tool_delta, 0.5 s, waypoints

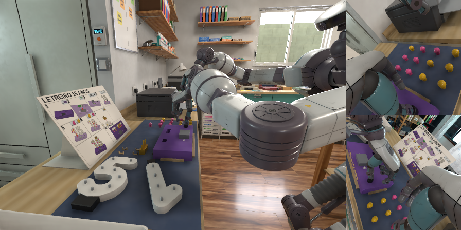R 112 137 1005, -1 100 0, -84 -1 -54, 40, tips 22 28 153, 34 88 155, 9 89 155. L 47 259 844, 0 100 0, 74 0 -67, 21, tips 21 -29 153, 22 -87 155, 9 -55 93. Base. Camera 354, 0 27 96, 100 0 0

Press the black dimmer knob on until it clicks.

R500500500500500500499t500500500i500500500m500500500 L499500520500499500499t500499500i500500500m500500500 B500500500
